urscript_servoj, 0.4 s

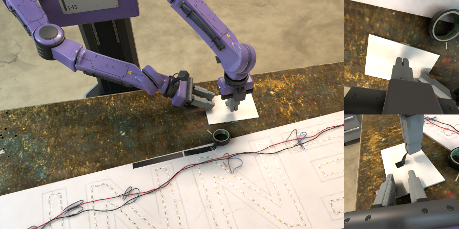R joints 79 -21 79 45 113 21 -41, 514 354 22, 19 87 -45, 98 -21 0, 29. L joints 125 -6 -37 78 58 -71 -14, 563 417 42, 0 0 -100, 12 -99 0, 1. Torso joints 630. Camera 1245 199 978, -59 2 -81, 13 99 -7
servoj([1.3707, -0.3612, 1.3838, 0.7933, 1.9800, 0.3591, -0.7079]) # right
rq_move(176) # right
servoj([2.1802, -0.0982, -0.6471, 1.3632, 1.0154, -1.2465, -0.2481]) # left
rq_move(252) # left
set_torso([0.630])

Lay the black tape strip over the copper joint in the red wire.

servoj([1.3601, -0.3782, 1.3838, 0.7598, 1.9805, 0.3830, -0.7306]) # right
servoj([2.2520, -0.1211, -0.6764, 1.4193, 1.0395, -1.2438, -0.2808]) # left
rq_move(255) # left
